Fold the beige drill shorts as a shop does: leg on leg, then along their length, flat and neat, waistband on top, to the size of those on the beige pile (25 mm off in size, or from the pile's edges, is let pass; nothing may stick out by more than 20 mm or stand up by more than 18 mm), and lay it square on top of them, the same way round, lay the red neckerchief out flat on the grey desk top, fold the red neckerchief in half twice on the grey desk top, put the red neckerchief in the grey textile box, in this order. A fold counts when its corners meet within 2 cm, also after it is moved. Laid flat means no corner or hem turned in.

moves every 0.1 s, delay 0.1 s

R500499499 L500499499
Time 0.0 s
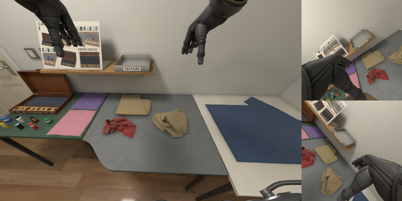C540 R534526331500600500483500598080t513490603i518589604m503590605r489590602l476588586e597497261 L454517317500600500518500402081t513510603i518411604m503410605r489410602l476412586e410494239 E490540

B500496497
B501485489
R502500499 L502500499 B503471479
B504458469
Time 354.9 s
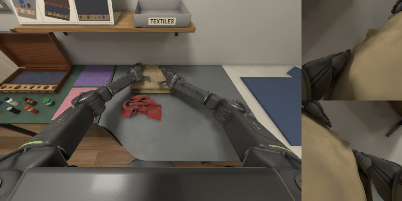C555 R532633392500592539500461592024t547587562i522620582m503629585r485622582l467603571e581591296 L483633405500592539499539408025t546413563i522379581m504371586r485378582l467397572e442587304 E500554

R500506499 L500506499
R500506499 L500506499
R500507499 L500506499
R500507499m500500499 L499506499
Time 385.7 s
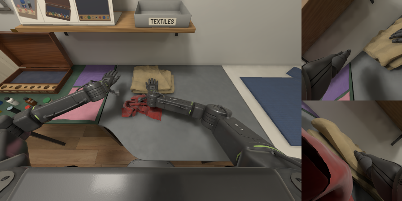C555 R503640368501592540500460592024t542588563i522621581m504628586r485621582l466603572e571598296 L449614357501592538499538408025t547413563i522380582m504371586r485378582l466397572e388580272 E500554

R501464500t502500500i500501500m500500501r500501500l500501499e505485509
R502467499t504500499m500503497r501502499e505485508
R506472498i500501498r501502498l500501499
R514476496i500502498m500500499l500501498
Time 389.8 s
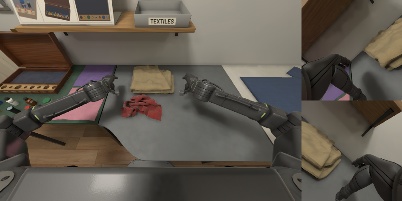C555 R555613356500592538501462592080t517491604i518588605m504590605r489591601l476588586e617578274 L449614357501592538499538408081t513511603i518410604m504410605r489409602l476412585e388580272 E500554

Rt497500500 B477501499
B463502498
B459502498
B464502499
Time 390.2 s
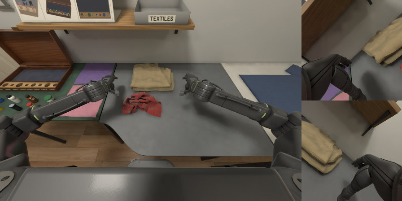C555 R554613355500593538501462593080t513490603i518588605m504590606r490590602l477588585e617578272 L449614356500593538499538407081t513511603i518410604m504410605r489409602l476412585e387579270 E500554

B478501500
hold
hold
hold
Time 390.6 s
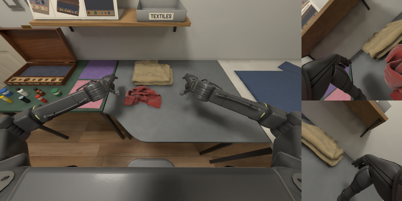C554 R555613357501592538501462592080t512489603i518588605m504590606r490590602l477588585e617578275 L449613358501592538499538408081t513511603i518410604m504410605r489409602l476412586e388580273 E500554

hold
hold
hold
hold
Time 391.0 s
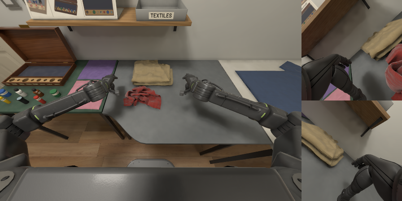C555 R555613356500592538501462592080t512489603i518588605m504590606r490590602l477588585e617578274 L449613357500592538499538408081t513511603i518410604m504410605r489409602l476412586e388580272 E500554

hold
R496499496499498500500t500505502i500494501m500494500r500494500l500496502 L500498498499505501500t500495501i500506501m499506500r500506500l500504502
R491499493498496499500t500511502i500489501m500489500r500488500l500492504 L501497496498509502500t500489501i500511501m499512500r500512500l500508504
R487499490497494499500t500511501i500490500m500489500r500488500l500492504 L501497494497513502500t500488501i500512501m500512500r500512500l500508504
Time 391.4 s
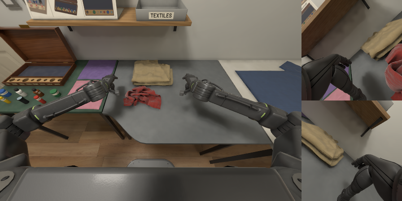C555 R554613356500593538500462593080t512490604i518585605m504588606r490589602l477587586e617578273 L449614357501593538498538407081t513509604i518412605m504412605r489411602l476413586e387580272 E500554

R486499490496494499500t500512500m500489500r500488500 L502497494497515503500t500487500i500512500m500512500r500512500
R485499490495493499500t500509500i500493499m500489500r500488500l500493503 L502497495497516503500t500488500i500512500m500512500r500512500l501507503
R484499489495493499500t500510500i500490500m500488500r500488500l500489502 L502497494497517503500t500488500i500511500m500512500r500512500l501511502
R483499489495493498500t500511500i500489500m500489500r500493500l500486501 L502497494496517503500t500496500i500501500m500501500r500506500l500510501
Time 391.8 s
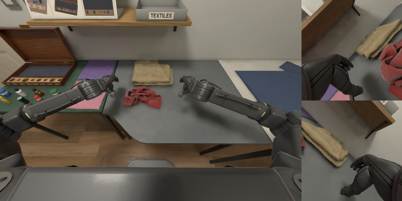C555 R550613353499594534493466594055t513505605i518574606m504573606r490572602l477578591e616578275 L450613355503594534480534408052t513493605i518429605m503428605r489428602l477422591e385576270 E500554

R483499488495492498500t500509500i500496500m500495500r500495500 L502497494496518503500t501485498i500507499m500503499r500505500l500509500
R482499488495492499500t500502500i500496500m500496500r500496500l500497500 L502496494495519504500t500498500i500505500m500505500r500504500l500500499
R481500487495492499500i500499500m500499500l500499500 L503496493495520504500t500498500m500505500l500503500
R481499487495492499500t500505499i500495499m500497499r500499500 L503496493495520504500t500501500i500501500m500499500l500503500
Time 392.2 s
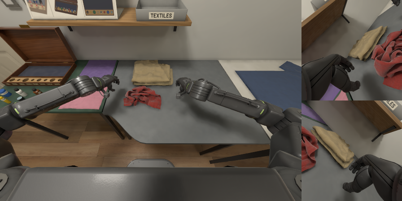C555 R543613349498596528484472595036t513515605i518564606m504563606r490563602l477565592e615577277 L451612353506596528459528413033t513481604i518437605m503435605r489436602l477433592e383571269 E500554

R481499487495491498500t500502500i500498500m499499500 L503496493496520504500t501486497i499507498m500502499
R481499487495491498500t500502500 L503496493496520504500t499500500i499500500m500502500
R480500486494491498500i500501500 L503496493495521504500t500496500i500502500
R480500486494491499500 L503496493495521504500t499507502i501497501
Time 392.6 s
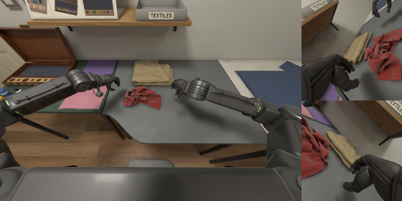C555 R536613344498598521472480594032t513517605i518561606m503561606r490562602l477564592e612578281 L452611350507598520436520426026t513478603i517441605m503438605r489438602l477436592e383567270 E500554

R480499487494491499500e493496511 L504496493495521504500
R481499487494491499500 L504496493495520504500t500504500i500498500
R482499487495492498500 L504496493496520503500
R482500487495492498500 L504496493496520503500e505497510
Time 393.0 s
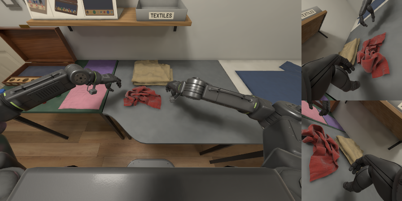C555 R529613339497599513462487591032t513517605i518562605m503561606r490562602l477564592e609577284 L453610348506599512418512444031t513483605i518439605m503438605r489438602l477436592e384566273 E500554

R482499488495492499500 L504496493496520503500
R483499488495492499500 L503496493496519504500
R483500488495493499500 L503497494496518504500
R484500489495493499500 L503497494496516504500
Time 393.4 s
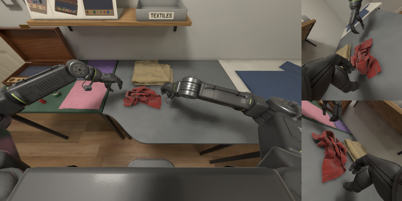C555 R523613335498600508454492588032t513517605i518562605m503561606r490562602l477564592e607577287 L454609346505600507408507462032t513483604i518439605m503438605r489438602l477436592e386565276 E500554

R485499490496494499500 L503497494496515503500
R486499490496494499500 L503497495496514503500
R488499491496494499500 L503498495497514503500
R492500494
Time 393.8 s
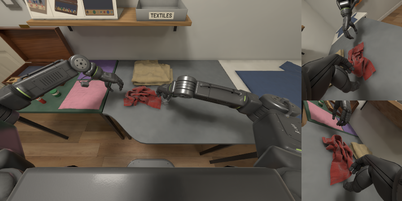C555 R517613331499600502447498585032t513517605i518562605m503561606r490562602l477564592e603577290 L454608344502600502402502480032t513483604i518439605m503438605r489438602l477436592e388565280 E500554

R496500496
L500499498500501500500
hold
L500499499
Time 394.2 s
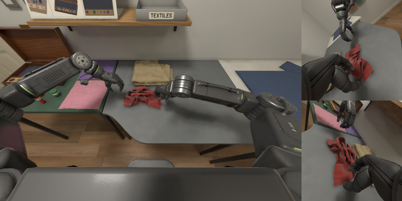C555 R515613330500600500444500583032t513517605i518562605m503561606r490562602l477564592e602577291 L455608343500600500401500488032t513483604i518439605m503438605r489438602l477436592e390565282 E500554

L501499499500501500500
R500500500 L503499500500505500500
R500500501 L506500500500510500500
R499500502 L507501500500514500500
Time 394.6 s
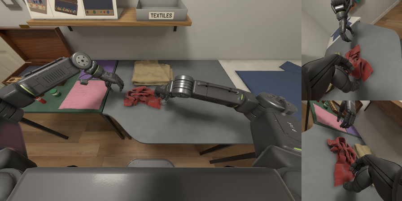C555 R515613330500600500444500583032t513517605i518562605m503561606r490562602l477564592e601577292 L455608343500600500400500492032t513483604i518439605m503438605r489438602l477436592e391566283 E500554

R499501502 L508502499500516500500
R499502502 L508504499500517500500e512498514
R499503501 L509505499500518500500e514494517
R499504501501501500500 L509506499500519501500e514492516
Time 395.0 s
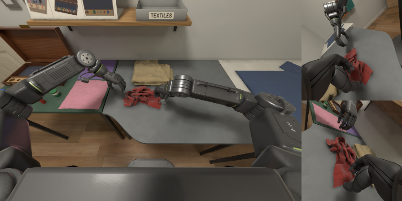C555 R515614331500600500444500583032t513517605i518562605m503561606r490562602l477564592e601577292 L457609343500600500400500508032t513483604i518439605m503438605r489438602l477436592e394566286 E500554

R499506501 L508508499500520501500e515493516
R499507502 L508510499500521500500e517494517
R499508502500501500500 L507511499500521500500e518495517
R499508502 L507512499500521500500e519494517
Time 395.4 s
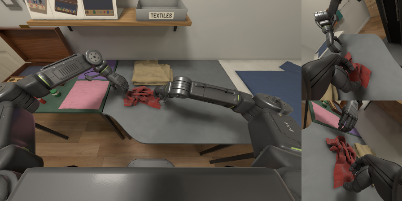C555 R514616332500600500445500583032t513517605i518562605m503561606r490562602l477564592e600578292 L460612343500600500405500532032t513483604i518439605m503438605r489438602l477436592e399564292 E500554

R498509502500501500500 L506513499501521500500e518494515
R498510501500501500500 L506515498501520500500e520492517
R498511501 L505515498500520500500e520488515
R499513501 L505517498500519500500e523487517
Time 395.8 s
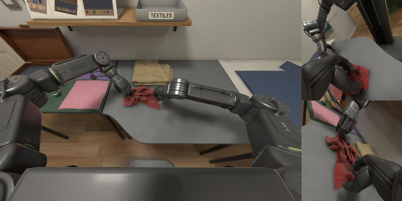C555 R513619333500600500446500584032t513517605i518562605m503561606r490562602l477564592e599580292 L462617343500600500417500555032t513483604i518439605m503438605r489438602l477436592e405561297 E500554

R499515501500501500500 L504519499500517500500e522490514
R499518501 L503522499501516501500e522494513
R499520500 L502523498501514501500e520500511
R500515500 L501517498500509500500e515502508
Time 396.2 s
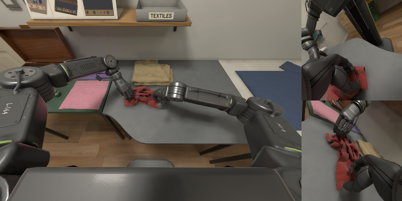C555 R513626333500600500447500585032t513517605i518562605m503561606r490562602l477564592e598583291 L464625343500600500433500574032t513483604i518439605m503438605r489438602l477436592e414558303 E500554

L500508499500504500500
R500502499
L500499499
hold
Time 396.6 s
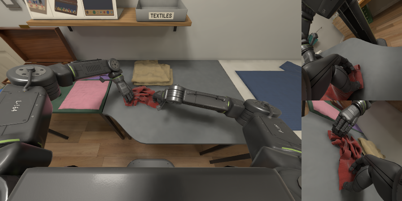C555 R513629333500600500447500585032t513517605i518562605m503561606r490562602l477564592e598584291 L464628343500600500437500578032t513483604i518439605m503438605r489438602l477436592e416558304 E500554

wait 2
R500501499 L500501499
R500503499 L500503499e504500502
R500505499 L500505499e506500504
R500505500 L500505499e506499504
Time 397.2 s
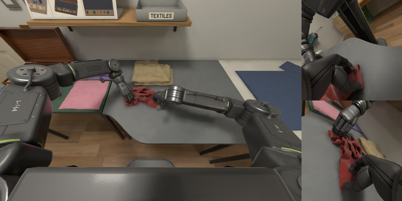C555 R513630333500600500447500585032t513517605i518562605m503561606r490562602l477564592e598585290 L464629343500600500437500578032t513483604i518439605m503438605r489438602l477436592e416558304 E500554

R500505499 L501505499e505501503
R500504499 L500505499e504502502
R500505499 L500505499
R500505499 L500506498
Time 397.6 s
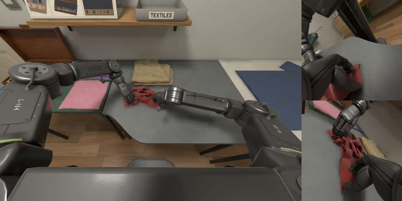C555 R513631333500600500447500585032t513517605i518562605m503561606r490562602l477564592e597585290 L464631343500600500437500578032t513483604i518439605m503438605r489438602l477436592e417557305 E500554

R500505499 L500506499
R500505499 L500506499m500499501
R500505500 L500506499
R500499499 L500499499
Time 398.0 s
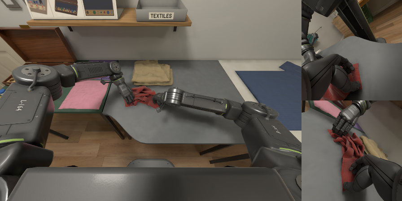C555 R513633334500600500447500585032t512517605i518562605m503561605r490562602l477564592e597586290 L464633343500600500437500578031t513483604i518439605m503440604r489438602l477436592e417559305 E500554

Rm501501500 Lm500497502
R500499500
hold
hold
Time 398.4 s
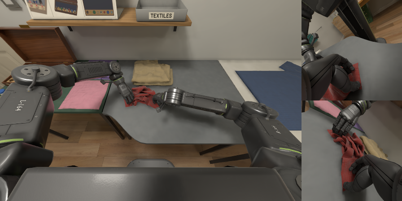C555 R513633333500600500447500585032t512517605i518562605m504562605r490562602l477564592e597586290 L464632343500600500437500578031t513483604i518439605m503439605r489438602l477436592e417558305 E500554

Lm500497501
hold
Rt500505500i500496500m500496500r500496500l500496500
R500501500t500506500m500495500r500495500l500495500
R500502500t500506500i500495500m500495500r500495500l500495500
R500503499t500505500i500495500m500495500r500495500l500495500 Lm500497501
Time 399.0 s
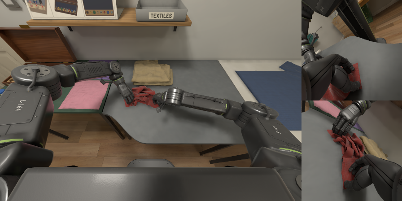C555 R513633334500600500447500585024t512521605i518558605m504558605r490558602l476560592e597586290 L464632343500600500437500578031t513483604i518439605m503439605r489438602l477436592e417558305 E500554

Rt500505500i500495500m500495500r500495500l500495500
Rt500506500i500495500m500495500r500495500l500495500
Rt501506500i500495500m500495500r500495500l501494500
R501502500t501506500i500495500m500494500r500495500l501494500
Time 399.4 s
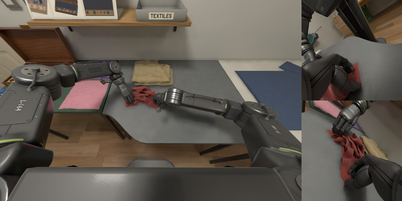C555 R513633334500600500447500585012t512526605i518551605m504552606r490551602l477553592e597586290 L464632343500600500437500578032t513483604i518439605m503438605r489438602l477436592e417559305 E500554

Rt501507500i500495500m499494500r500495500l500495500
Rt500507500i500495500m499494500r500495500l500495500
Rt500507499i500495500m500494499r500495500l500495500
Rt500508499i500494499m500494499r500495500l500494500
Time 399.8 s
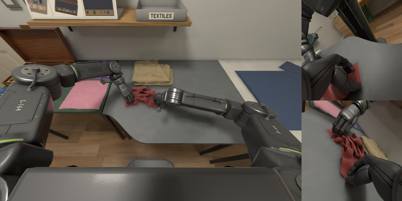C555 R513633334500600500447500585001t512532605i518546606m503545606r490546602l477547592e597586290 L464632343500600500437500578032t513483604i518439605m504438605r489438602l477436592e417559305 E500554

Rt500507499i500494499m500494500r500495500l500494500
Rt501506499i500495499m500495500r500495500
Ri500495498
Rt502513496i499493498m501497498
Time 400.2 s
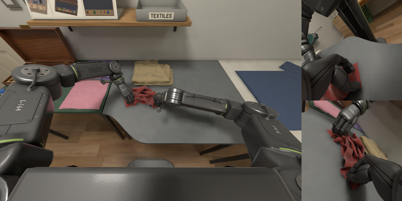C555 R513633334500600500447500585000t512536605i518543606m503540606r490539602l476540592e597586290 L464632343500600500437500578032t513483604i518439605m504438605r489438602l477436592e417559305 E500554

Rt503526488i498487494m501494496
R500502499500501500500t505537479i497482491m501491494
Ri498480490 Lm499498501
R500502499
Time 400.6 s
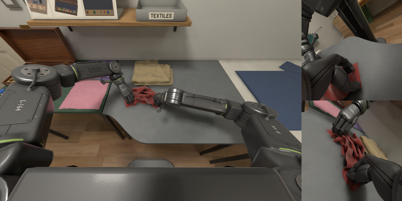C555 R513633334500600500447500585000t511542603i518541605m504539605r490538602l477540592e597587290 L464632343500600500437500578032t513483604i518439605m503438605r489438602l477436592e417558305 E500554

Rt506530481
hold
Lm500498501
hold
hold
hold
hold
Lm501498501
hold
hold
hold
hold
Lm500498501
hold
hold
hold
hold
hold
Lm499498500
hold
hold
Lm500499501
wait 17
Lm501499500
hold
hold
Lm500499501
hold
hold
hold
hold
hold
hold
Lm499499501
hold
hold
hold
hold
hold
hold
hold
Lm500498500
hold
Lm501498500
hold
hold
R501498499500499500500 L499500499501500494500m500499501
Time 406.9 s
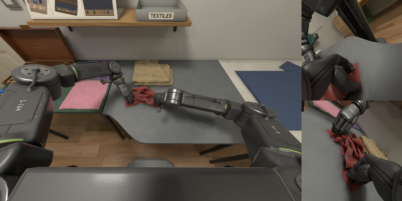C555 R513633334500600500447500585000t512543603i518541605m504539605r490538602l477540592e597587290 L464632343500600500437500578032t513483604i518439605m504438605r489438602l477436592e417558305 E500554

R502495498 L498500499502499488500
R502492498500498500500 L497500499503499483500
R502490498 L497500499504498482500
R503489498500498500500 L497500499504498482500
